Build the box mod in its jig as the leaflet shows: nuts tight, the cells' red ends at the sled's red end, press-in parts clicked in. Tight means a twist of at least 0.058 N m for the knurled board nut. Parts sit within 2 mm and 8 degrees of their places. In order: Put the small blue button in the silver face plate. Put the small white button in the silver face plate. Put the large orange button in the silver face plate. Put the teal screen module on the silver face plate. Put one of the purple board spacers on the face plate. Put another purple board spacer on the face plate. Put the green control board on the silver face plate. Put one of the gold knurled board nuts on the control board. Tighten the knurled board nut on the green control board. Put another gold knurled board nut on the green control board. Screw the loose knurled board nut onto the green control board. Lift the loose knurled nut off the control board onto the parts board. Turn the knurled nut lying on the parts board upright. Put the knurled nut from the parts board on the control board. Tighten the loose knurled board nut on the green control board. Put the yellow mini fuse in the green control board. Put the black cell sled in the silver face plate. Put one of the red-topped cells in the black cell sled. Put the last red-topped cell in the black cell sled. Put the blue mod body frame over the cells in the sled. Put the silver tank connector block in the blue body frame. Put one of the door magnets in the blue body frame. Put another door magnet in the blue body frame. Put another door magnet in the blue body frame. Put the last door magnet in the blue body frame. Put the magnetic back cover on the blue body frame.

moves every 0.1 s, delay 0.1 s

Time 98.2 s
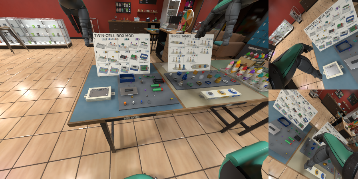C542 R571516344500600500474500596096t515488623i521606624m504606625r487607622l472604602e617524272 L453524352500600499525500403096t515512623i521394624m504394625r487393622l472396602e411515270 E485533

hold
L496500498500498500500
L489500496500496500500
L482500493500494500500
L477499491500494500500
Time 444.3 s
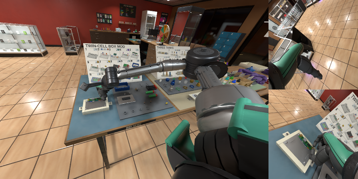C536 R460588347496600503438495578003t518534606i519560608m506544572r490541565l478540558e561521330 L365524246500600499595500470096t515512623i521394624m504394625r487393622l472396602e391525169 E460530

Rt490502500i509496500
Rt493503500i506495500
Rt498504500i501495500
Rt503505499i497494499
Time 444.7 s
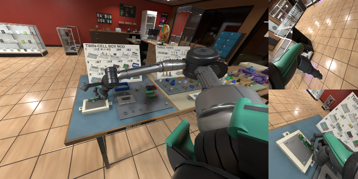C536 R460588347496600504438494578000t508537606i528556608m506544572r490541565l478540558e561521330 L365524246500600499595500470096t515512623i521394624m504394625r487393622l472396602e391525169 E460530

Rt505506499i496493498
Rt505504499
Ri497496498
Ri496497498
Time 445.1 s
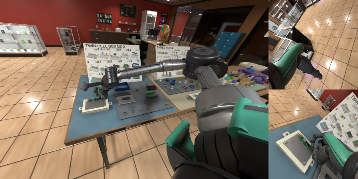C536 R460588347495600504438494578000t510539606i526553608m506544572r490541565l478540558e561521330 L366524246500600499595500470096t515512623i521394624m504394625r487393622l472396602e391525169 E460530

Rt505503498i496497497
Rt506503498i496497497
Rt506503498
Rt506503498i497496497
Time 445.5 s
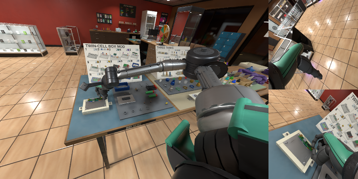C536 R460588347496600504438494578000t514537606i522555609m506544572r490541565l478540558e562521330 L366524246500600499595500470096t515512623i521394624m504394625r487393622l472396602e391525169 E460530

hold
hold
Rt502499500i499501500
Rt502498499i499504500
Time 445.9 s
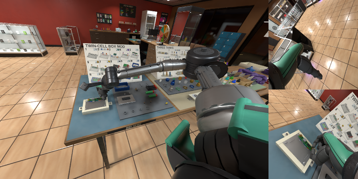C536 R460588347496600503438494578000t517536606i519556608m506544572r490541565l478540558e562521330 L365524246500600499595500470096t515512623i521394624m504394625r487393622l472396602e391525169 E460530

Rt502497499i499505500
Rt498498500i501503500
Rt494499500i506500500
Rt490501501i508497500
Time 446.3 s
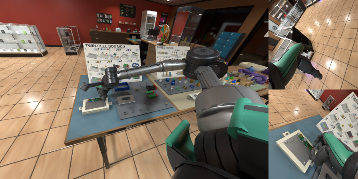C536 R460588347496600503438495578004t517534605i519560608m506544572r490541565l478540558e562521330 L365524246500600499595500470096t515512623i521394624m504394625r487393622l472396602e391525169 E460530

Rt491502500i507496500
Rt495504500i503496500
Rt501505499i499494499
Rt505507499i496493498
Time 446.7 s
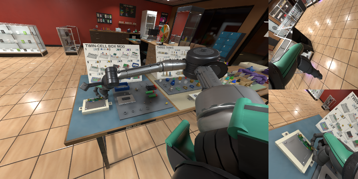C536 R460588347496600504438495578000t508537606i527557608m506544572r490541565l478540558e561521330 L366524246500600499595500470096t515512623i521394624m504394625r487393622l472396602e391525169 E460530

Rt506505499
Ri497496498
hold
Rt504501499i497496497
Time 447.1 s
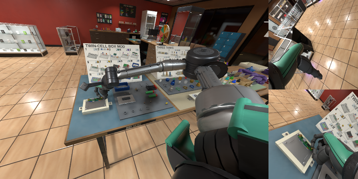C536 R460588347496600504438494578000t511540605i525554608m506544572r490541565l478540558e562521330 L366524246500600499595500470096t515512623i521394624m504394625r487393622l472396602e391525169 E460530

Rt505501499
Rt506501498i496497497
Rt507501498
Ri497497498
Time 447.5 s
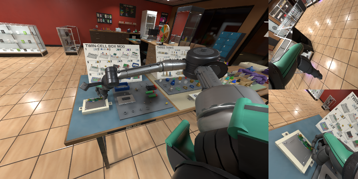C536 R460588347496600504438494578000t513538606i521555608m506544572r490541565l478540558e562521330 L366524246500600499595500470096t515512623i521394624m504394625r487393622l472396602e391525169 E460530

Rt506503498
Rt504499500i499500500
Rt502498500i499503500
Rt502497500i499505500
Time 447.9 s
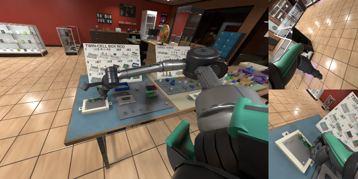C536 R460588347495600503438494578000t518536605i519557608m506544572r490541565l478540558e561521330 L365524246500600499595500470096t515512623i521394624m504394625r487393622l472396602e391525169 E460530

Rt499497500i500504500
Rt495498500i504502500
Rt491500500i508498499
Rt490502500i508496499
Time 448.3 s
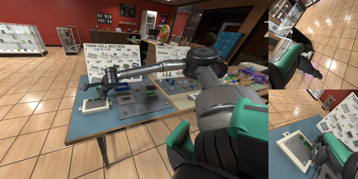C536 R460588347496600503438495578004t515534605i521560608m506544572r490541565l478540558e562521330 L366524246500600499595500470096t515512623i521394624m504394625r487393622l472396602e391525169 E460530

Rt494503500i505495500
Rt499505500i500495500
Rt503506499i497494499
Rt505507499i496494498
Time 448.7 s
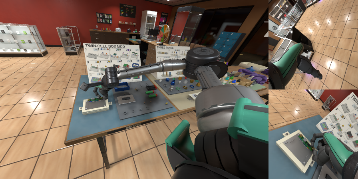C536 R460588347496600503438494578000t508538606i527554608m506544572r490541565l478540558e561521330 L366524246500600499595500470096t515512623i521394624m504394625r487393622l472396602e391525169 E460530

Rt505504499
Rt505503499
Ri497497498
Rt505502498
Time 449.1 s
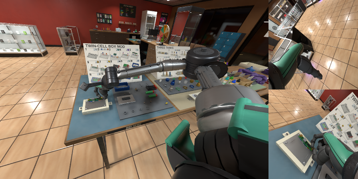C536 R460588347496600504438494578000t510539606i525554608m506544572r490541565l478540558e561521330 L365524246500600499595500470096t515512623i521394624m504394625r487393622l472396602e391525169 E460530

Rt506502498i496497497
Rt507503498
Rt507504498i497496498
Ri498496498
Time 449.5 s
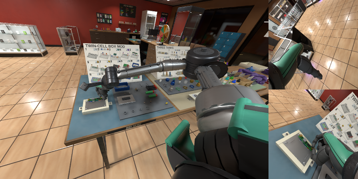C536 R460588347496600503438495578000t515537606i521556608m506544572r490541565l478540558e562521330 L366524246500600499595500470096t515512623i521394624m504394625r487393622l472396602e391525169 E460530

Rt504504498
Rt502498500i499501500
Rt502497499i499504499
Ri499505500
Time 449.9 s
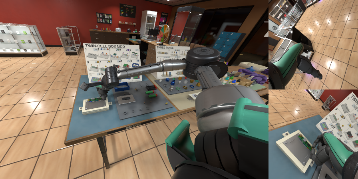C536 R460588347496600503438495578000t517536606i519556608m506544572r490541565l478540558e562521330 L365524246500600499595500470096t515512623i521394624m504394625r487393622l472396602e391525169 E460530

Rt497498500i502503500
Rt493500500i506500500
Rt490501501i509497500
Rt492502500i507496500
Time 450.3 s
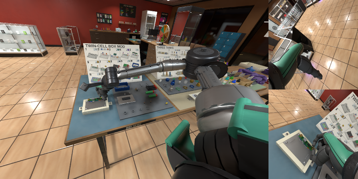C536 R460588347496600503438495578003t513534605i523560608m506544572r490541565l478540558e561521330 L366524246500600499595500470096t515512623i521394624m504394625r487393622l472396602e391525169 E460530

Rt496504500i502495500
Rt502506499i498494498
Rt505507499i496492498
Rt505504499i496494498
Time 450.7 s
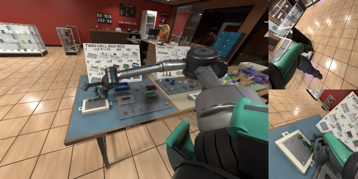C536 R460590349496600503438495579000t510540605i526553607m506544572r490541565l478540558e561523332 L365526249500600499595500470096t515512623i521394624m504394625r487393622l472396602e390527172 E460530

hold
Rt505501499i497497498
Ri497497498
Rt506501499i497497498
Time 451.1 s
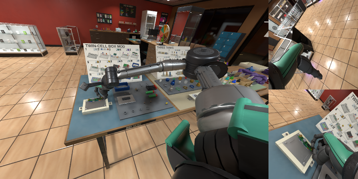C536 R460588347496600504438494578000t510540606i524554608m506544572r490541565l478540558e562521330 L366524246500600499595500470096t515512623i521394624m504394625r487393622l472396602e391525169 E460530

Rt507502498i497497497
Ri497497497
Rt506503498
Rt505504498i498496498
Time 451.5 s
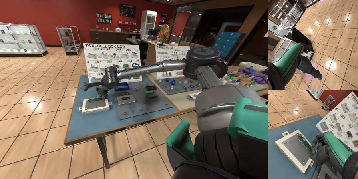C536 R460588347496600504438494578000t515537606i520556608m506544572r490541565l478540558e561521330 L366524246500600499595500470096t515512623i521394624m504394625r487393622l472396602e391525169 E460530

Rt503499500i498500500
Rt503498500i499503500
Rt502496499i499505500
Rt499497500i501504500
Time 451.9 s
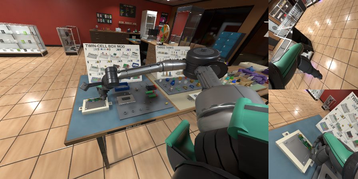C536 R460588347496600503438495578001t519535606i518558608m506544572r490541565l478540558e561521330 L365524246500600499595500470096t515512623i521394624m504394625r487393622l472396602e391525169 E460530

Rt494499500i505501500
Rt491501500i509498500
Rt491502500i508496500
Rt495503500i504496500
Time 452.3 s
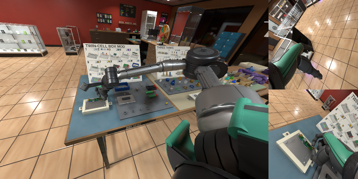C536 R460588347496600504438494578002t510535605i527559608m506544572r490541565l478540558e562521330 L366524246500600499595500470096t515512623i521394624m504394625r487393622l472396602e391525169 E460530

Rt499505500i499494499
Rt504506499i496492498
Rt505506499i495492498
Rt505503499i497496498
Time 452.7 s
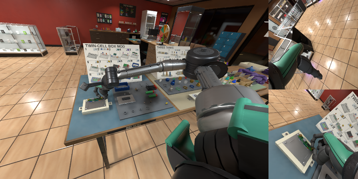C536 R460588347496600504438494578000t510540606i525553608m506544572r490541565l478540558e561521330 L365524246500600499595500470096t515512623i521394624m504394625r487393622l472396602e391525169 E460530

Ri497497498
Rt505502498
Rt505502498i497497497
Rt506502498i497497497
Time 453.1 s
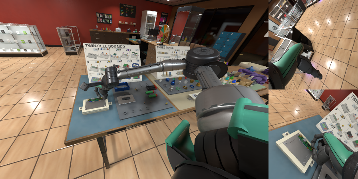C536 R460588347496600503438494578000t511539606i524554609m506544572r490541565l478540558e561521330 L366524246500600499595500470096t515512623i521394624m504394625r487393622l472396602e391525169 E460530

Rt506503498i496497497
R500500499t506503498i497496498
Rt505504498
Rt504504498
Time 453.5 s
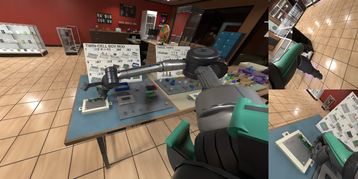C536 R460588347496600503438495578000t516537606i519556608m506544572r490541565l478540558e562521330 L366524246500600499595500470096t515512623i521394624m504394625r487393622l472396602e391525169 E460530

Rt502498500i499502500
Rt502497500i499505500
Ri500505500
Rt497498500i504502500
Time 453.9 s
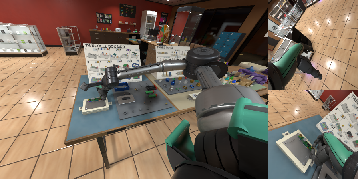C536 R460588347496600503438495578002t518535606i518559608m506544572r490541565l478540558e561521330 L365524246500600499595500470096t515512623i521394624m504394625r487393622l472396602e391525169 E460530

Rt492500500i507499500
Rt490501500i509496500
Rt492503500i505496500
Rt497504499i501495499
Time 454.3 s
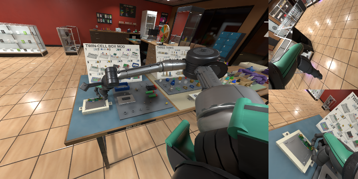C536 R460588347496600504438494578002t510535606i527558608m506544572r490541565l478540558e561521330 L366524246500600499595500470096t515512623i521394624m504394625r487393622l472396602e391525169 E460530

Rt502506499i497493498
Rt505506499i495492498
Rt505504499i496495498
hold
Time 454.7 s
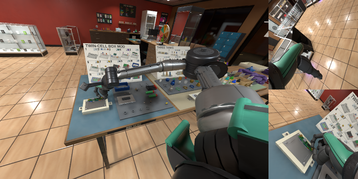C536 R460588347496600504438494578000t509540605i525553608m506544572r490541565l478540558e562521330 L365524246500600499595500470096t515512623i521394624m504394625r487393622l472396602e391525169 E460530

Rt505502499
Rt506502498i498497497
Rt506502498i497497497
Rt506502498i496497497
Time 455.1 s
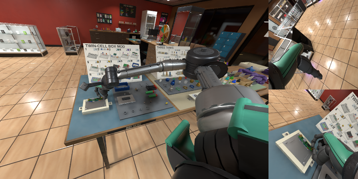C536 R460588347496600503438495578000t512538606i523555608m506544572r490541565l478540558e562521330 L366524246500600499595500470096t515512623i521394624m504394625r487393622l472396602e391525169 E460530

Rt507503498
Ri498496498
Rt505504498
Rt502499500i499501500
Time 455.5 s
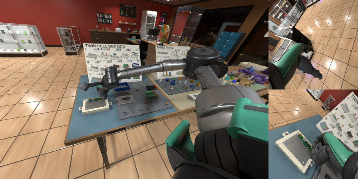C536 R460588347496600503438495578000t517537606i519556608m506544572r490541565l478540558e562521330 L366524246500600499595500470096t515512623i521394624m504394625r487393622l472396602e391525169 E460530

Rt502498500i499504500
Rt502497500i499505500
Rt499497500i502503500
Rt494499500i506500500
